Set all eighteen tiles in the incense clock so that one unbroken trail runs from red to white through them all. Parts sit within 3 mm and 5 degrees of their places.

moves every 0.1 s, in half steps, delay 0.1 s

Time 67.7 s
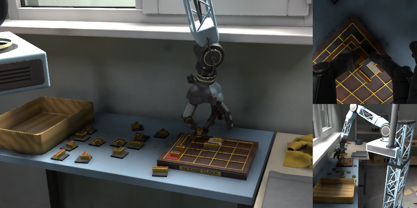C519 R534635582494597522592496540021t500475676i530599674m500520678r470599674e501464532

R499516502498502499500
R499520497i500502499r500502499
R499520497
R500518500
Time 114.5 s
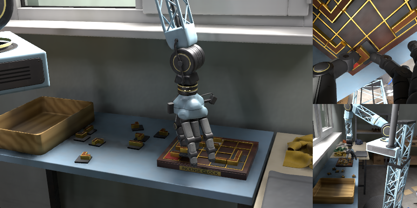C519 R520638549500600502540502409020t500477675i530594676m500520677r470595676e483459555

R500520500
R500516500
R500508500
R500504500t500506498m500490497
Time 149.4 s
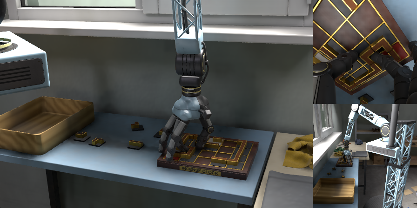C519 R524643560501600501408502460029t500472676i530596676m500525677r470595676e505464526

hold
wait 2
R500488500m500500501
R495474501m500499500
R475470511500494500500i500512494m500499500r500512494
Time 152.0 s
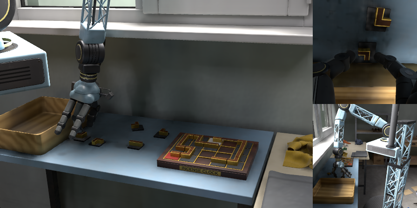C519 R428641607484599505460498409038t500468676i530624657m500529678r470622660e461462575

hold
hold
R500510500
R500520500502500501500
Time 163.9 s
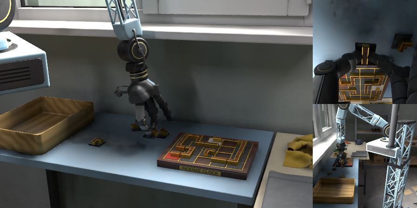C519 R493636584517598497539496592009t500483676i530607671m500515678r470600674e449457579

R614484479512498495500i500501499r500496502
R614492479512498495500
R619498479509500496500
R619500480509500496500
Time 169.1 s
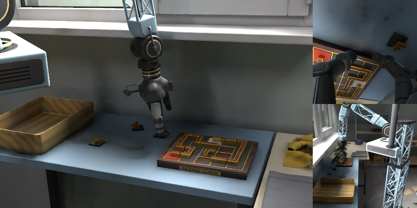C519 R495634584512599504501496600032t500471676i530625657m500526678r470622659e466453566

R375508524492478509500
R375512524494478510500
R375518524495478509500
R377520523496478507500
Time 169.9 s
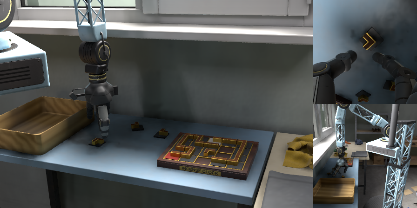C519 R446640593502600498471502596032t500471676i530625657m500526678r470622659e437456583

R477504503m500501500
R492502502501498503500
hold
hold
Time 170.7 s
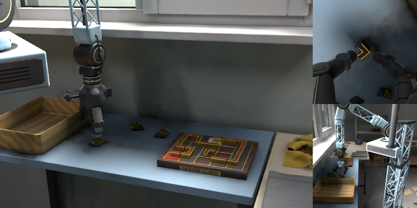C519 R442642594501600498467502594033t500471676i530625657m500527678r470622659e435457585

R499522502
R500522500
R500518500
R500510500t500502500m500499500r500502498
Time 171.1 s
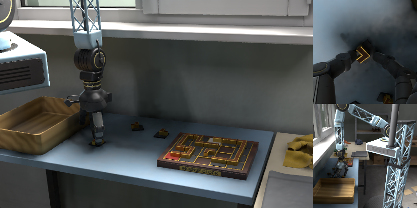C519 R442647594501600497466503594033t500471676i530625657m500527678r470622659e436462587

R500504500t500505500m500496500
R501500498500498500500
R501500498500500500500t500505500
Rt500505500m500496500
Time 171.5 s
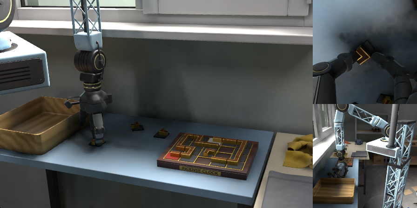C519 R442648594501600498465502594026t500475676i530625657m500524678r470621660e436463588

Rt500502500m500496500
Rt500499500
Rt500503499i500499501m500498499
Rt500507498i500495504m500493498r500500499
Rt500511497i500493506m500488496r500496503
Rt500510496i500493506m500487495r500493506
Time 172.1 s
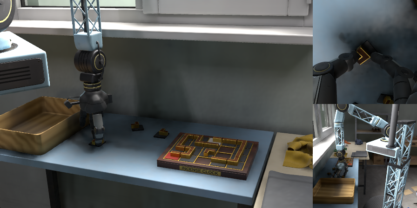C519 R442648594501600498466502594021t500477676i530622659m500522678r470619662e436463588

R500498500t500510496i500492506m500486495r500494505
R500486500t500510497i500492506r500495503
R504472498500498500500t500509497i500492506r500496503
R522462487500488500500i500492505r500497502
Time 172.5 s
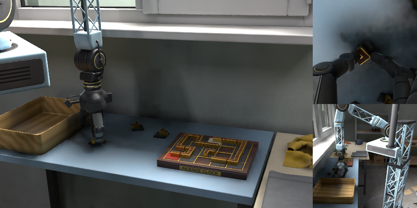C519 R442646594501600498466502594020t500478675i530613666m500521677r470609669e436462587

R548460473500474500500i500492505
R581462457500458500500i500492505
R603468443499448502500i500492505
R614476437499442502500i500492504r500499501
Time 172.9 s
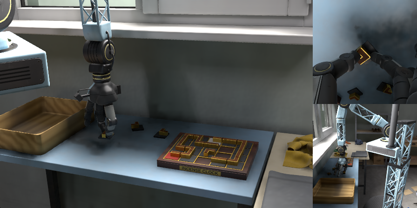C519 R454638588501600498445502583020t500478675i530604672m500521677r470608670e443454580

R615482435500442500500
R614486437500442500500
R611492438500444500500i500497501r500499500
R610496439500446500500
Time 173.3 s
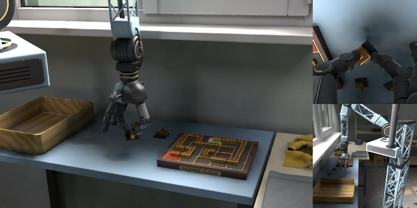C519 R478634574501600499415502552020t500478675i530597675m500521677r470606672e465450565

R606500442500448500500
R602500444501450498500e577506420
R598502444501450498500e571508419
R596502447501452498500e570512413
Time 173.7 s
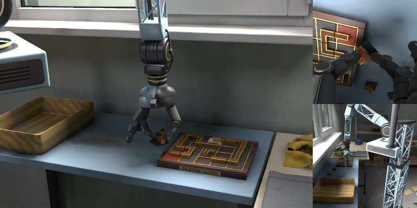C519 R501634562502600499401502516020t500478675i530595676m500521677r470601675e484451547

R596504447500454500500e568516408
R595504449500454500500
R586504453501456498500
R576504457501460498500
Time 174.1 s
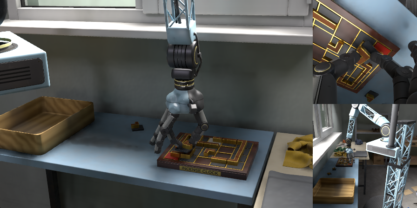C519 R521635551502600500402501480020t500478675i530595676m500521677r470601675e499454527

R559504467501470498500
R541504478501480498500
R520502489501490498500
hold
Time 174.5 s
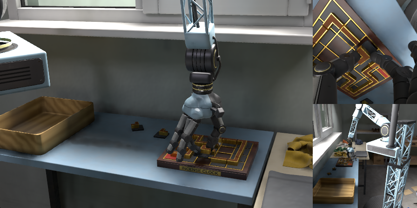C519 R532636544502600501408502461020t500478675i530595676m500521677r470601675e507458512

R500498500500500500500
hold
hold
R500508500
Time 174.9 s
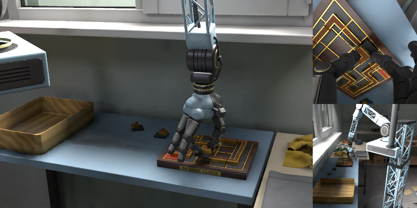C519 R533636544502600501408502460020t500478675i530595676m500521677r470601675e507458510

R499516502
R499522502503498499500
R500522500
R498520499
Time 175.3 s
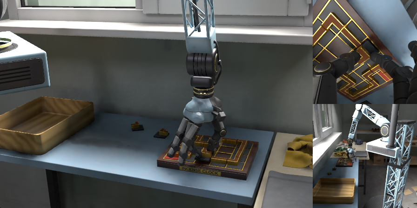C519 R532640544502600502409503459020t500478675i530595676m500521677r470601675e508461512

R500514500
R500508500
R500506500t500507498m500489497r500506497
Rt500502499m500496499r500502499
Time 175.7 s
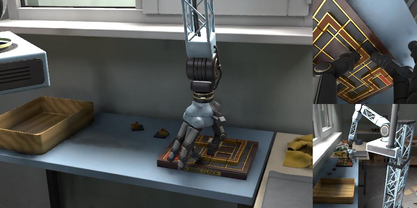C519 R532642544502600502409503459020t500478675i530595676m500521677r470601675e509463513

Rt500499500m500501500r500499500
R498500499r500497502
Rt500499500m500501500r500498501
Rm500501500r500497502
Rt500496500i500507497m500504500r500505497
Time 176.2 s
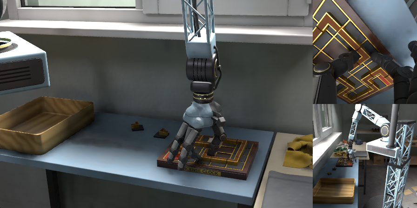C519 R532643544502600502409503459023t500476676i530595676m500523677r470601675e509464513

Rt500494500m500505500
Ri500506497m500506500
Rt500497500
hold
Rt500501500
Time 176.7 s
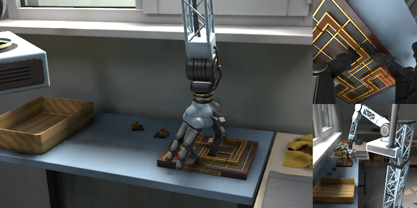C519 R532643544502600502409503459033t500471676i530602673m500528677r470606672e509464513

Rm500501501
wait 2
R500488500
R498474503500502500500m500500501
R489468523504510500500i500508495m500499500r500508495
R476472549510518499500t500497500i500515491m500500499
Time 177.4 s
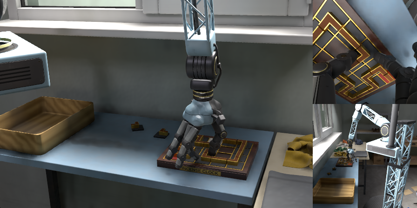C519 R532640545502600502408503460033t500472676i530602673m500529678r470606672e508461512

R459482578515528497500t500496500i500518488m500501500r500514490
R447488599518534497500i500514490r500509493
R444492606522538499500i500508493
R444496606523538500500i500505495m500501500r500505496
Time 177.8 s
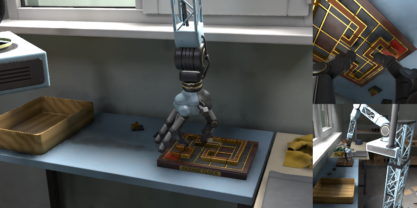C519 R524636560505599511403508479036t500469676i530619662m500529678r470615665e501456524

R445500605525538501500i500503497r500505496
R441506607524538503500r500505496e457510581
R444516606523538504500r500505495e466526573
R447524601525536505500r500505496
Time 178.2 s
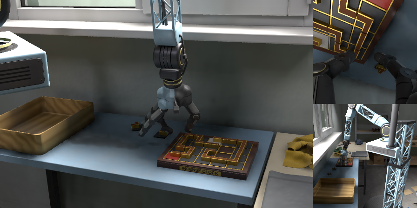C519 R512636583510596526401508509038t500468676i530624657m500530678r470620661e491457542

R454528586523530504500
R463526571519524504500
R474520548514516504500r500504496
R484512530510510503500
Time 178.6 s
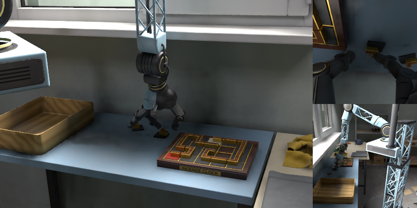C519 R503641602514591538406501533038t500468676i530624657m500530678r470622660e486464555

R492506514
Rr500505496
hold
Rr500504496
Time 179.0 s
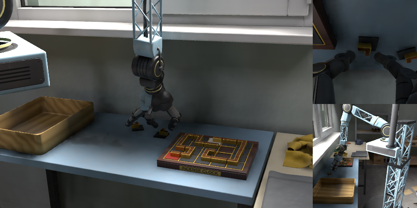C519 R501643607515590541407498537038t500468676i530624657m500530678r470622660e486467557

Rr500501499
R501508498
R501516498
R501520498r500499501
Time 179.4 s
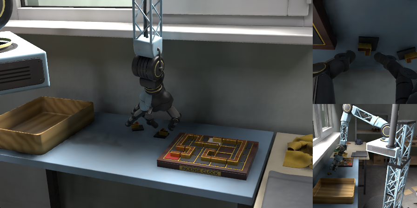C519 R501643607515590541407498537038t500468676i530624657m500530678r470626656e486467557

R500518500
R500512500501500498500
R500508500
hold
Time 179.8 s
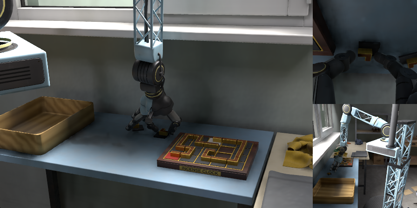C519 R501647607515590541407499537038t500468676i530624657m500530678r470625657e487471558

hold
Rt500502500m500498500
Rt500505500m500495500
hold
Rt500505500m500495500
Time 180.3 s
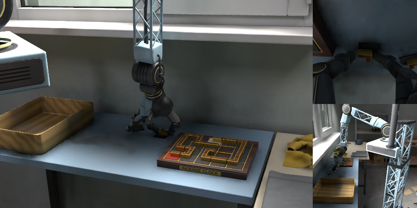C519 R501647607515590541407499537036t500469676i530624657m500528678r470625657e487471559

Rt500505500m500495500
Rt500505500m500495500
Rt500502499m500496498r500499501
Rt500505498i500495504m500490497r500496504
Rt500509496i500493506m500485494r500493506
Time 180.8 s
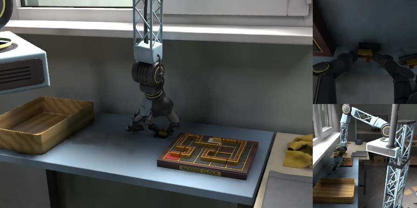C519 R501647607515590541407499537027t500474676i530624657m500524679r470625657e487471559

Ri500492506r500492507
Rt500510497i500492506m500485495r500490508
Ri500492506r500492506
R498498499i500492505
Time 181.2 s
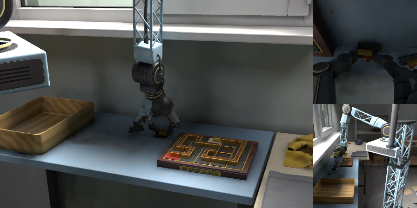C519 R501647607515590541407499537025t500474675i530616663m500523678r470615665e487471559

R493498496i500492505r500495503
R487500490i500492505
R475500483i500492505
R466500480i500492504r500496502
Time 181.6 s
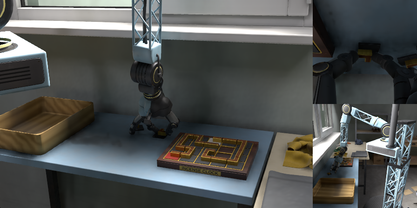C519 R499647606515590541407499537025t500474676i530607669m500523678r470608670e486471559

R452498472i500492504r500494503e491496507
R443498467i500493504r500494503e491496507
R440500464i500495503r500494503e484498516
R440500464r500494503e479500520
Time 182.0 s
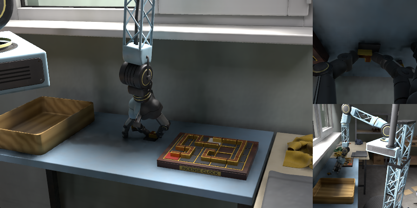C519 R490647600515590541407499537025t500474676i530598674m500523678r470603673e484470561

R440500464e479502520
R440500464r500495502e482504519
R449500468e485506517
R457500475e487506513
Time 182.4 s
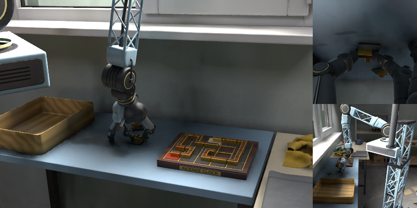C519 R477647592515590541407499537025t500474676i530595676m500523678r470597675e480470565

R469500482e492504509
R481500489t500507498m500489497e494504506
R492500493t500502499m500496499e498502503
Rt500499500m500501500e499502502
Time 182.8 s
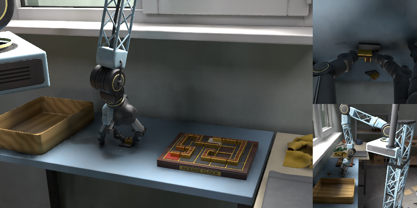C519 R470647588515590541407499537025t500474676i530595676m500523678r470595676e478471567

R500500500
Rt500499500
Rt500499500m500501500
Rt500497500m500503500
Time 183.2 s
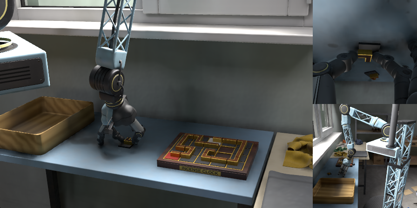C519 R470647588515590541407499537029t500473676i530595676m500525678r470595676e478471568

Rt500495500m500504500
Rt500496500
Rt500498500
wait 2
R500498500
R500494500
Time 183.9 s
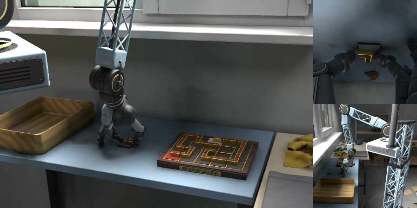C519 R470647588515590541407499537037t500469676i530595676m500529678r470595676e478471568

R500490500i500504498r500504498
R500484500i500516491r500515492
R500480500i500520489r500520489
R500480500t500499500i500520488r500520488
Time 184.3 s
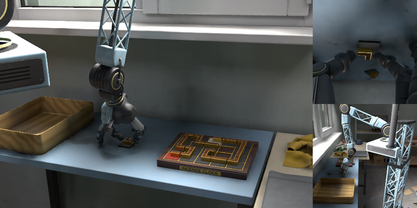C519 R470645588515590541407499537037t500469676i530599674m500529678r470599674e477469567

R498486499i500515489r500515489
Rm500501500r500511491
R500498500
Ri500505496
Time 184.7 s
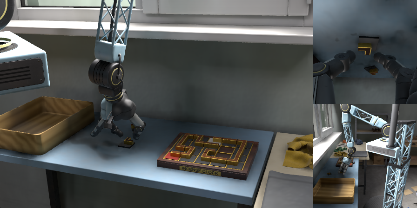C519 R469642588515590541407499537038t500468676i530619662m500529678r470620661e476466566

Rr500502498
R500500500500498500500t500502500i500505495m500498500
R500498500496494500500
R502498501492488498500t500505499i500499501m500492498r500498502
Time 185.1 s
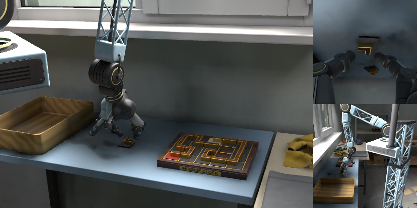C519 R469642588515590541407499537038t500468676i530623659m500530678r470624657e476466566

R500498504486480496500t500502500i500501499m500498500r500501500
R498498503478472494500t500503499i500499501m500495498r500499501
R499496506472460493500t500500501i500500499m500502501r500501499
R497494510466452494500i500504497
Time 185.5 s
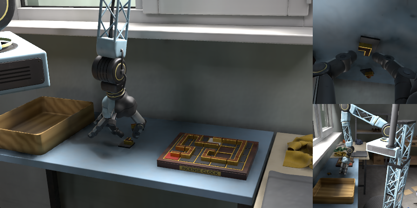C519 R469642588512593534403504523031t500471675i530622659m500525677r470625657e469462570

R498496508465448496500i500505496r500504496
R499496509466448499500
R499496509469452501500i500501499
R500498507476462502500
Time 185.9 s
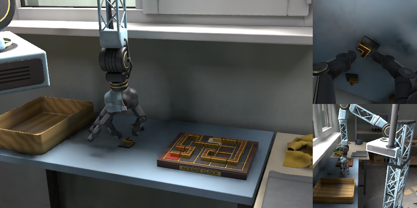C519 R469641590506599514402508484032t500471676i530625657m500526678r470622660e458458575

R500498504483474502500i500501499r500503497
R501498503489484503500
R499500502495492501500
hold
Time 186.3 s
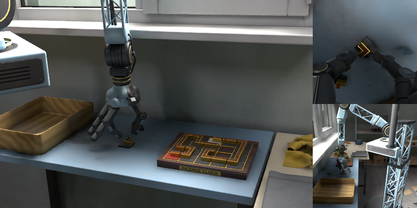C519 R469641591503600502408503462032t500471676i530623658m500527678r470621660e458457575

Rr500503497
R500498500500500500500
R501500498
R499510497r500503497
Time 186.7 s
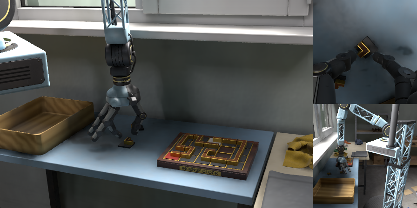C519 R469641591502600501408503461032t500471676i530623658m500527678r470620661e458457575

R498522499500502500500
R500526500
R501524498r500503497
R499520497
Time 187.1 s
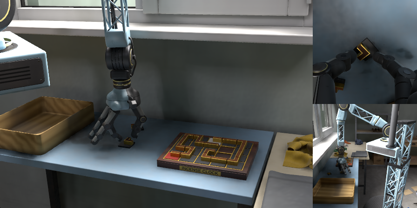C519 R469645591502600501408503461032t500471676i530623658m500527678r470619662e458461577

R500512500t500503500m500498500r500506495
Rt500506500m500495500r500507494
R500502500
Rt500506500m500495500
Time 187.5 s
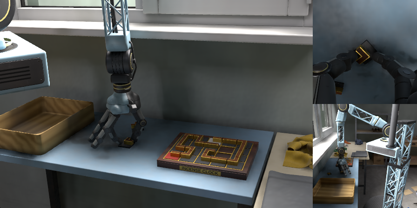C519 R469647590502600501408502461029t500473676i530623658m500525678r470621660e458463578

Rt500501499m500495500
Rm500495500
R500502500t500504498m500498499
Rt500508498i500499500m500493498r500498502
Rt500512497i500495504m500489496r500494505
Rt500512496i500492507m500486495r500490508
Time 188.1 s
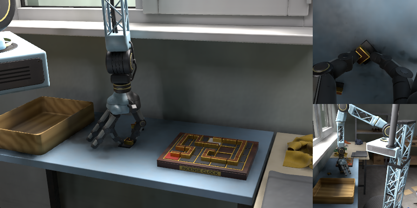C519 R469648590502600501408502461022t500476676i530623659m500521678r470624657e458464578

Ri500492506r500491507
R500498500t500510497i500494504r500492506
R500488500i500495503r500492505
R501474498500502500500i500494504r500492505
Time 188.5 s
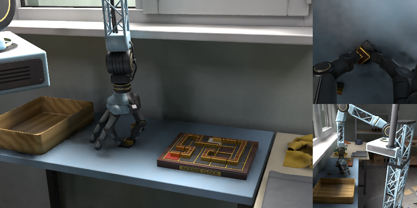C519 R469648590502600501408502461019t500478676i530612668m500520678r470615665e458463578

R515464495500516500500i500493504r500492505
R530462488502532501500i500493504r500492505
R548468482502552501500r500492505
R561474480502566501500i500495502r500493504
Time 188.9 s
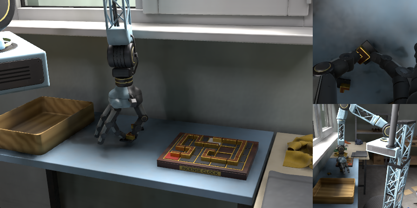C519 R472641589502600501404503473019t500478676i530604672m500521678r470605671e460458573

R566478479502572504500
R567482477502574504500i500495502r500497501
R568484475502574501500i500495502
R566488479502572501500r500498501
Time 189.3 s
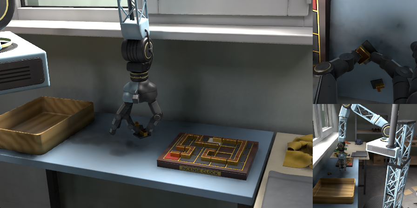C519 R485636585501600502403501524019t500478676i530599674m500521678r470598675e470454563

R568490480501572503500r500497501e529498471
R570492476501572503500e527500474
R569494478502572501500e526502476
R567496477502572501500e526506480
